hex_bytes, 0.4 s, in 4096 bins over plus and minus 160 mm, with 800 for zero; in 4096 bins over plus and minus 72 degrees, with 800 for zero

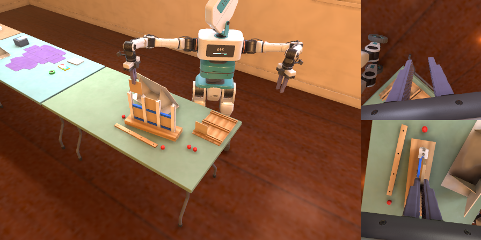R -309 952 1459, 0 100 0, 43 0 90, 5. L 677 972 1410, 0 100 0, 33 0 -94, 32. Base. Camera 1334, 0 66 75, 100 -1 0

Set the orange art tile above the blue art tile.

8077F386B7F47F9800FFF800800800800800800C07800800800
